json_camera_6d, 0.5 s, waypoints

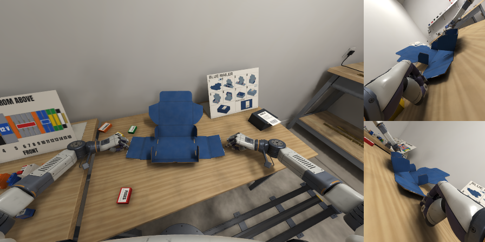R 263 144 701, -56 37 74, -71 -67 -20, 0, tips 21 44 80, 17 48 125, 6 43 74, -10 40 66, -23 38 60. L -313 152 703, 53 38 76, -72 68 17, 0, tips 21 -44 80, 18 -48 125, 6 -43 75, -10 -40 66, -22 -39 59. Base. Head 0 45. Camera 615, 0 -71 -71
{"right": {"position": [0.263, 0.144, 0.701], "rotation": [-0.425, 0.644, -0.636, -0.713, -0.671, -0.202], "gripper": 0.000, "thumb": [0.021, 0.044, 0.080], "index": [0.017, 0.048, 0.125], "middle": [0.006, 0.043, 0.074], "ring": [-0.010, 0.040, 0.066], "little": [-0.023, 0.038, 0.060]}, "left": {"position": [-0.313, 0.152, 0.703], "rotation": [0.452, 0.632, -0.630, -0.716, 0.678, 0.166], "gripper": 0.000, "thumb": [0.021, -0.044, 0.080], "index": [0.018, -0.048, 0.125], "middle": [0.006, -0.043, 0.075], "ring": [-0.010, -0.040, 0.066], "little": [-0.022, -0.039, 0.059]}, "base": [0.000, 0.000, 0.000], "head": [-0.001, 0.786]}

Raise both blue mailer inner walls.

{"right": {"position": [0.263, 0.144, 0.701], "rotation": [-0.425, 0.644, -0.636, -0.714, -0.671, -0.202], "gripper": 0.000, "thumb": [0.021, 0.044, 0.080], "index": [0.018, 0.049, 0.125], "middle": [0.006, 0.043, 0.074], "ring": [-0.010, 0.040, 0.066], "little": [-0.022, 0.038, 0.060]}, "left": {"position": [-0.302, 0.154, 0.699], "rotation": [0.452, 0.632, -0.629, -0.705, 0.686, 0.182], "gripper": 0.000, "thumb": [0.021, -0.044, 0.081], "index": [0.017, -0.048, 0.125], "middle": [0.006, -0.043, 0.075], "ring": [-0.010, -0.040, 0.067], "little": [-0.022, -0.039, 0.059]}, "base": [0.000, 0.000, 0.000], "head": [-0.002, 0.785]}
